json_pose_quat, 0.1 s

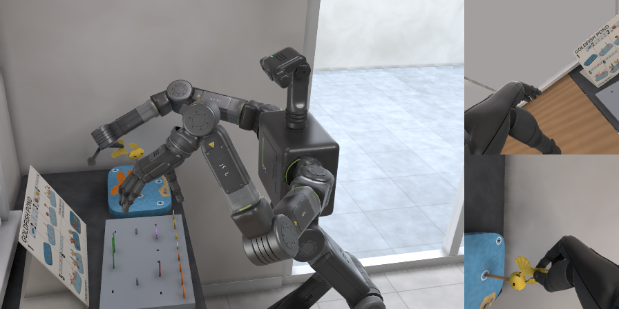R 532 -499 191, -59 -51 -63, 58 -81 11, 0, tips 15 39 124, 17 52 126, 6 45 63, -10 43 56, -22 42 51. L 455 380 482, 0 0 -100, -100 0 0, 96, tips 15 12 123, 21 -106 124, 4 -106 125, -13 -107 122, -28 -104 102. Base. Camera 500 1346 1089, -20 -87 -46, -98 20 3
{"right": {"position": [0.532, -0.499, 0.191], "rotation": [0.181, 0.866, 0.254, -0.391], "gripper": 0.000, "thumb": [0.015, 0.039, 0.124], "index": [0.017, 0.052, 0.126], "middle": [0.006, 0.045, 0.063], "ring": [-0.010, 0.043, 0.056], "little": [-0.022, 0.042, 0.051]}, "left": {"position": [0.455, 0.380, 0.482], "rotation": [0.002, 0.707, -0.707, 0.000], "gripper": 0.096, "thumb": [0.015, 0.012, 0.123], "index": [0.021, -0.106, 0.124], "middle": [0.004, -0.106, 0.125], "ring": [-0.013, -0.107, 0.122], "little": [-0.028, -0.104, 0.102]}, "base": [0.000, 0.000, 0.000]}

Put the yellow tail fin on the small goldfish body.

{"right": {"position": [0.532, -0.500, 0.190], "rotation": [0.180, 0.867, 0.252, -0.390], "thumb": [0.016, 0.049, 0.121], "index": [0.019, 0.040, 0.121], "middle": [0.006, 0.045, 0.062], "ring": [-0.010, 0.042, 0.056], "little": [-0.021, 0.042, 0.051]}}
